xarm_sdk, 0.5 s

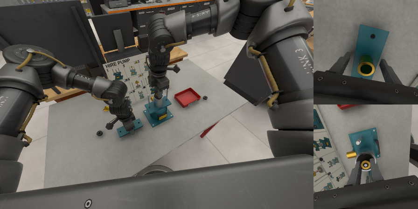R 501 -59 203, 0 0 -100, -92 -40 0, 23. L 414 120 26, 0 0 -100, 92 40 0, 76. Base. Head -6 53. Camera 124 -8 607, 60 -7 -79, -11 -99 0
right.set_servo_cartesian([501.2, -58.6, 203.5, 179.8, -0.2, -66.4])
right.set_gripper_position(176)
left.set_servo_cartesian([413.6, 120.2, 25.6, 179.9, 0.4, 113.5])
left.set_gripper_position(584)
base.move(0.0, 0.0, 0.0)
head.move(-6.4, 52.6)

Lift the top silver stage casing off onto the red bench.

right.set_servo_cartesian([502.0, -69.9, 241.6, 179.8, -0.1, -65.9])
right.set_gripper_position(87)
left.set_servo_cartesian([413.9, 118.5, 97.4, 179.8, 0.3, 113.6])
